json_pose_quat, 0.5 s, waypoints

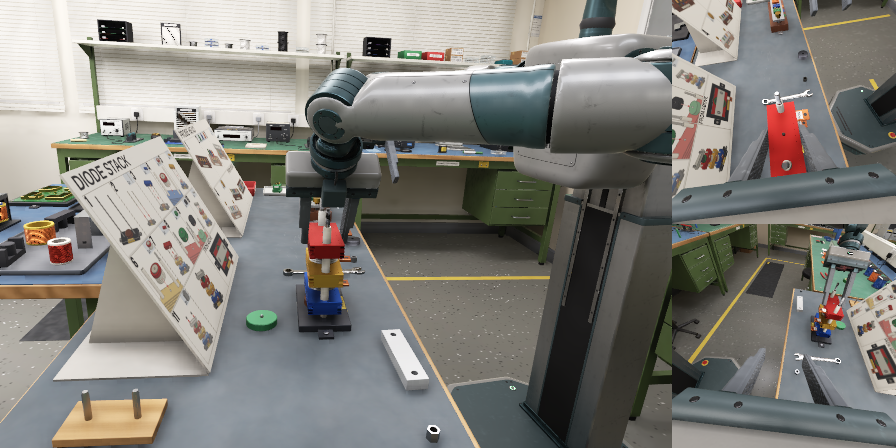R 476 -103 187, 7 76 -64, 100 -9 0, 68. L 660 158 139, -8 -58 -81, -99 13 0, 54. Camera 820 830 365, -25 -93 -29, -97 24 5
{"right": {"position": [0.476, -0.103, 0.187], "rotation": [0.287, -0.668, -0.612, -0.312], "gripper": 0.068}, "left": {"position": [0.660, 0.158, 0.139], "rotation": [0.232, 0.628, -0.715, 0.201], "gripper": 0.054}}

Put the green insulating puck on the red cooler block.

{"left": {"position": [0.660, 0.161, 0.142], "rotation": [0.232, 0.628, -0.715, 0.200], "gripper": 0.070}}
